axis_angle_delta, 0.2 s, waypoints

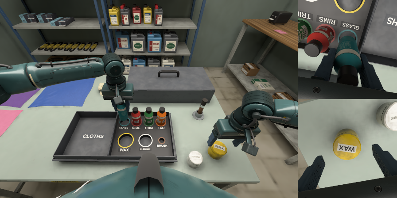R 331 -276 89, 0 0 -100, 1 100 0, 85. L 471 115 123, 0 1 -100, 1 100 1, 40. Base. Head 0 45. Camera 111 0 539, 71 0 -71, 0 -100 0

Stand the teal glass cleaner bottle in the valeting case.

right position: 0.0 0.0 0.0; rotation: -0.71 -0.66 0.23 0.1
left position: -0.1 -0.1 -1.8; rotation: -1.00 -0.08 0.02 0.1; gripper: 3.6
base: 0.0 0.0 0.0
head: -0.1 -0.1
